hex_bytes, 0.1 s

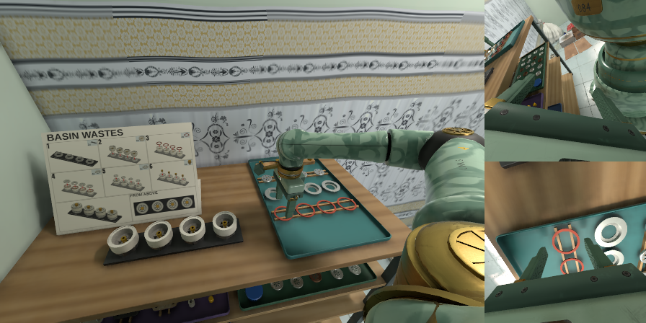R 130 449 447, 0 100 0, -21 0 98, 70. L -142 523 9, 84 45 30, -6 63 -77, 110. Base. Head -43 33. Camera 505, 0 54 84, 100 0 0

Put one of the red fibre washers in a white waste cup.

7FE7FF8098008008005C4800800800800800800000800800800800800
